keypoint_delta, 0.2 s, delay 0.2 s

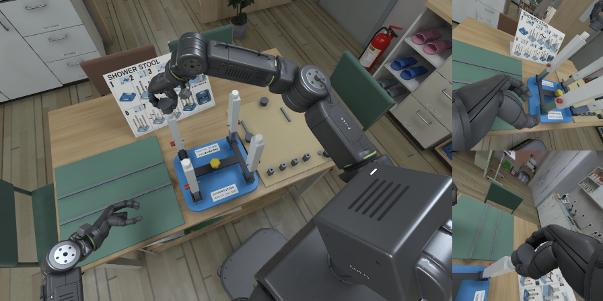R -165 530 430, 0 100 -1, -99 0 14, 28, tips 13 17 104, 19 59 105, 5 57 105, -8 36 47, -18 35 43. L -250 686 157, 86 44 26, 44 -39 -81, 36, tips 13 -15 104, 19 -63 106, 5 -64 105, -8 -34 55, -18 -33 50. Base. Camera 1683, 2 88 47, 100 -2 0

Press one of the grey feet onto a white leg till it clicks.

R500502501484500503514499499t500515497i499493498m500492497r500499501l500500500 L501500500497501504501498497t500501500i500500500r500500500l500500500 B500500500
